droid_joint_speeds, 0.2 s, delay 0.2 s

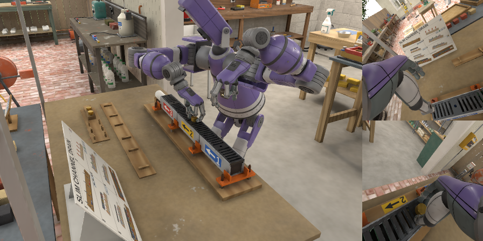R joints 124 23 -89 111 104 -55 -15, 380 96 133, 1 0 -100, -17 99 0, 31, tips 15 23 125, 24 70 126, 6 70 126, -10 40 66. L joints 147 73 -80 106 93 -88 24, 479 322 318, 0 0 -100, -99 17 0, 71, tips 15 -4 125, 24 -90 125, 6 -90 126, -10 -40 66. Torso joints 393. Base. Camera 1237 850 728, -63 -62 -47, -70 72 0

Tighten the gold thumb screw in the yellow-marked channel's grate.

[-0.03, -0.64, 0.04, -0.96, 0.56, -1.25, -2.04, 0.67, 0.000, 0.000, 0.000, 0.000, 0.000, 0.000, 0.000, 0.000, 0.000, 0.000, 0.000, 0.000, -0.01, 0.00, -0.01, 0.01, -0.01, 0.01, 0.01, 0.25, 0.000, 0.000, 0.000, 0.000, 0.000, 0.000, 0.000, 0.000, 0.000, 0.000, 0.000, 0.000, 0.006, 0.000, 0.000, 0.00]
